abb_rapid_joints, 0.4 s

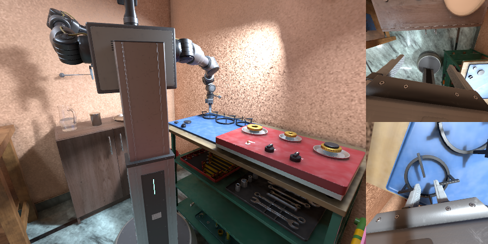R joints 74 56 -112 43 -59 18 22, 476 -672 63, -1 0 -100, -88 48 0, 34. L joints 120 17 -118 83 -75 31 153, 584 187 392, 0 0 -100, 0 -100 0, 110. Torso joints 882. Base. Camera -831 105 436, 89 -35 -30, -37 -93 -2
T_ROB_R: MoveAbsJ [74.0,56.4,-111.6,43.2,-58.6,17.8,22.5], vmax, fine, tool0;
T_ROB_R: g_MoveTo 34.1;
T_ROB_L: MoveAbsJ [120.3,16.9,-118.0,83.3,-75.3,30.8,153.3], vmax, fine, tool0;
T_ROB_L: g_MoveTo 110.0;
Set_torso [882.0];
Set_base [0.0,0.0,0.0];

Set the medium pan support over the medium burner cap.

T_ROB_R: MoveAbsJ [84.4,70.5,-109.4,61.8,-66.9,9.6,21.6], vmax, fine, tool0;
T_ROB_R: g_MoveTo 39.7;
T_ROB_L: MoveAbsJ [120.4,17.2,-117.8,83.9,-75.3,30.6,153.6], vmax, fine, tool0;
